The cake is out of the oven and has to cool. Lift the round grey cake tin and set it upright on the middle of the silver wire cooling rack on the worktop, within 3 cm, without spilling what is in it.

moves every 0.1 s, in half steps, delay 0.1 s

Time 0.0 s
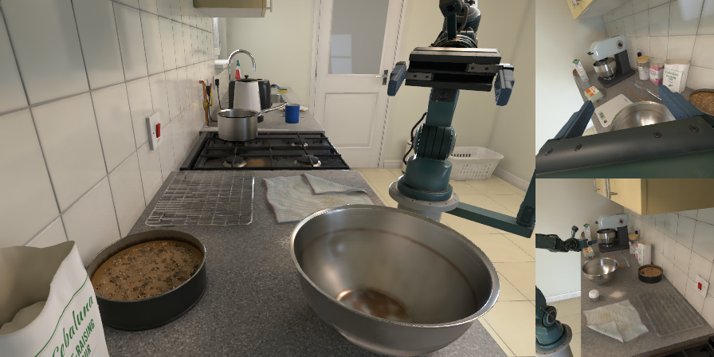C523 R553513345452522415413498549110

hold
R492502503499502497500
R479506507497504496489
R452514517497510492500
R422524528495518487491
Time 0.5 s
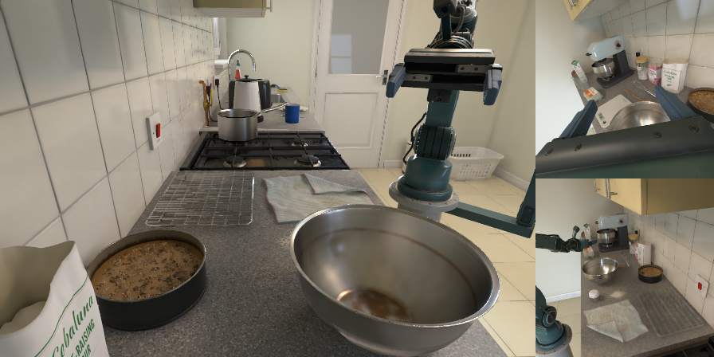C523 R549514346450522416414501552099

R397530537494524481500
R389534540492524480492
R387536540490526480500
R387538540490526480491
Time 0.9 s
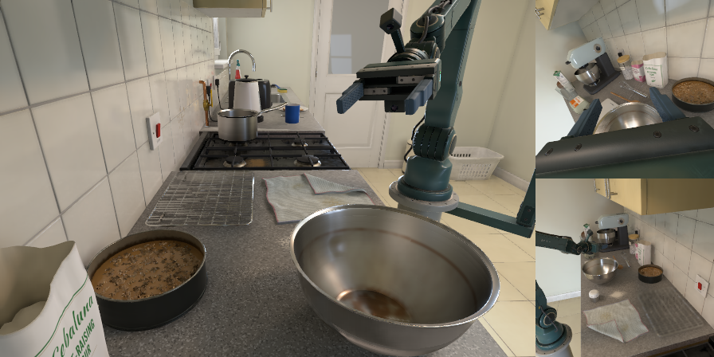C523 R528521354440525424425515564082

R389540540492526480500
R389542540492526480491
R390542538492526480500
R390544538492526480491
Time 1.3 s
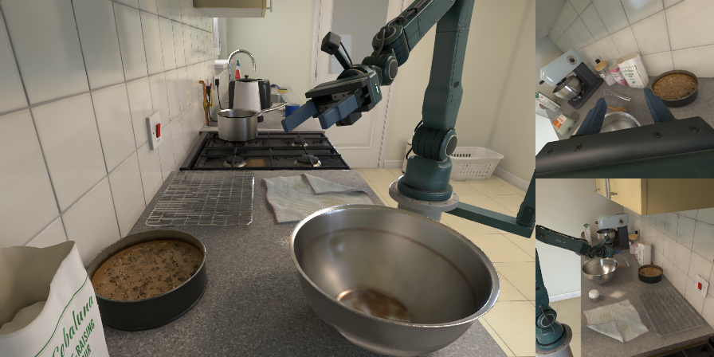C523 R507529361431529433440528575064

R393546537492526480500
R394548535492526480492
R395550533492526480500
R396554531492524480491
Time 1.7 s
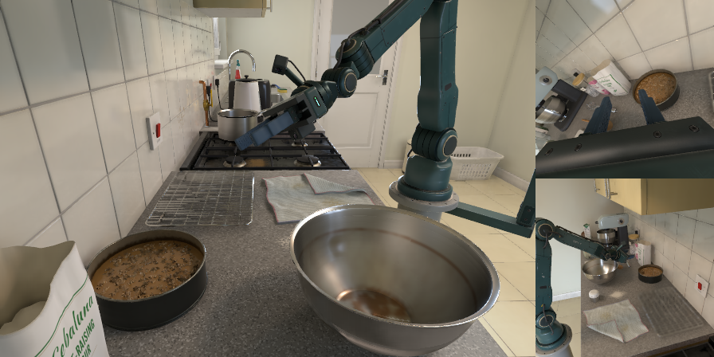C523 R486538368425536444458540582047

R397560530492524480500
R397564528493526479500
R402570523493526479500
R409574518492526480500
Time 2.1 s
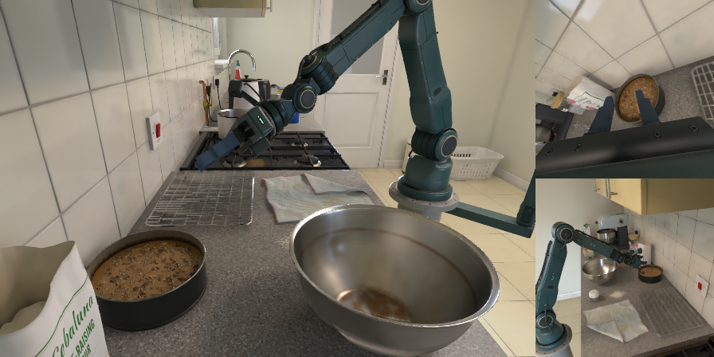C523 R465550373422544455478549585038

R419578512491524482500
R430578506493522483500
R451566500494518486500
R472544498495512491500
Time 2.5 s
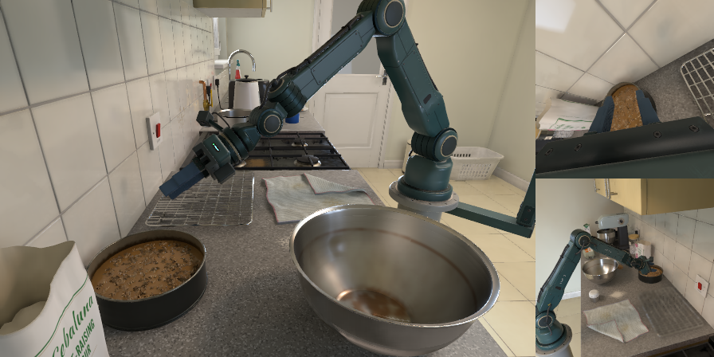C523 R451565375422551464497555584038

R490520497
hold
hold
R500502500
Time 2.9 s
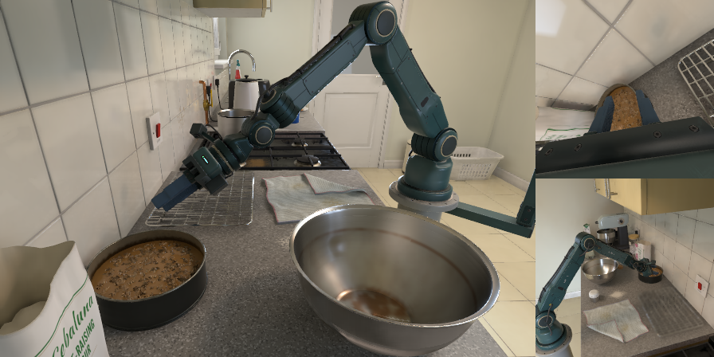C523 R450568375422552465500556583038

R495512497
R487528494
R480550490501500498500
R475564488
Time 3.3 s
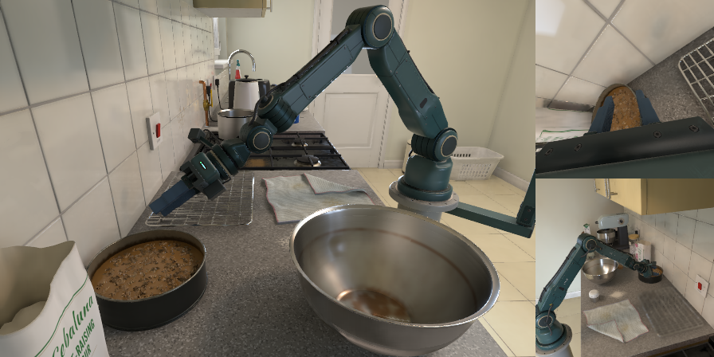C523 R448573374422552465500556583038

R473568487
R475562488
R482542491
R491524496
